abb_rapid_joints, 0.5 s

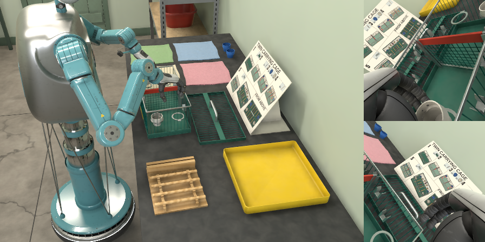R joints 15 39 -13 139 28 -89 29, 420 -230 1008, 14 3 -99, 98 17 14, 57, tips 15 10 124, 21 83 126, 4 82 125. L joints 35 38 -52 127 32 -80 31, 392 105 926, -4 3 -100, -83 56 5, 45, tips 16 -13 124, 21 -73 125, 4 -73 125. Torso joints 362. Base. Camera 28 -1470 1855, 26 75 -60, 94 -33 -1
T_ROB_R: MoveAbsJ [15.1,38.7,-12.6,139.4,28.4,-89.0,29.1], vmax, fine, tool0;
T_ROB_R: g_MoveTo 57.2;
T_ROB_R: Set_thumb [15.1,10.5,124.4];
T_ROB_R: Set_index [21.3,83.0,125.6];
T_ROB_R: Set_middle [4.2,82.4,125.0];
T_ROB_L: MoveAbsJ [35.1,37.8,-51.9,127.0,31.9,-79.8,30.9], vmax, fine, tool0;
T_ROB_L: g_MoveTo 44.7;
T_ROB_L: Set_thumb [15.9,-13.3,124.2];
T_ROB_L: Set_index [20.8,-73.3,125.2];
T_ROB_L: Set_middle [4.1,-72.6,125.1];
Set_torso [362.0];
Set_base [0.0,0.0,0.0];

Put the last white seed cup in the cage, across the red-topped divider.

T_ROB_R: g_MoveTo 57.7;
T_ROB_R: Set_thumb [15.2,10.5,124.4];
T_ROB_R: Set_index [21.2,83.1,125.6];
T_ROB_R: Set_middle [4.2,82.5,125.0];
T_ROB_L: MoveAbsJ [32.3,37.8,-53.2,123.9,28.8,-75.3,30.0], vmax, fine, tool0;
T_ROB_L: g_MoveTo 29.8;
T_ROB_L: Set_thumb [16.2,-26.6,122.4];
T_ROB_L: Set_index [21.2,-65.1,124.3];
T_ROB_L: Set_middle [4.3,-67.8,124.4];
